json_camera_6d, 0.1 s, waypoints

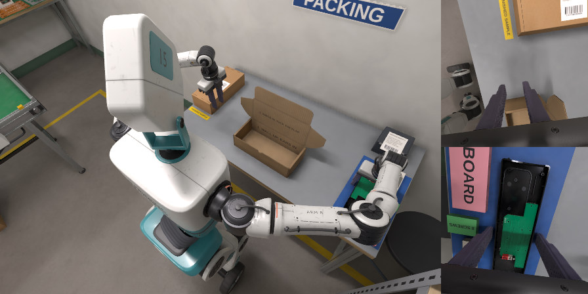R 605 171 983, 19 48 86, -77 -47 43, 87. L -12 -207 1106, 16 52 84, 64 -70 31, 34. Base. Camera 976, -10 -58 -81
{"right": {"position": [0.605, 0.171, 0.983], "rotation": [-0.612, 0.741, -0.276, -0.767, -0.473, 0.433], "gripper": 0.087}, "left": {"position": [-0.012, -0.207, 1.106], "rotation": [-0.749, -0.491, 0.445, 0.643, -0.702, 0.308], "gripper": 0.034}, "base": [0.000, 0.000, 0.000]}

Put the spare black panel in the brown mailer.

{"right": {"position": [0.605, 0.171, 0.983], "rotation": [-0.617, 0.740, -0.270, -0.763, -0.477, 0.436], "gripper": 0.079}, "left": {"position": [-0.012, -0.207, 1.107], "rotation": [-0.743, -0.498, 0.447, 0.650, -0.695, 0.306], "gripper": 0.034}, "base": [0.000, 0.000, 0.000]}
